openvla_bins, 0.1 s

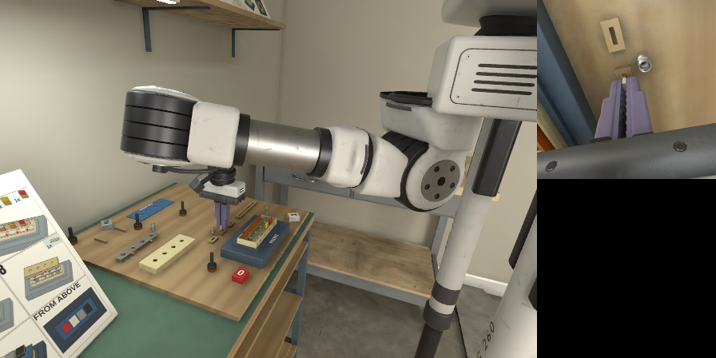R -122 117 822, -5 93 36, -92 -18 35, 3. Base. Camera 450, 5 -93 -36

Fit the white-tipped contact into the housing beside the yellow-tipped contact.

128 128 128 128 128 128 0 128 128 128
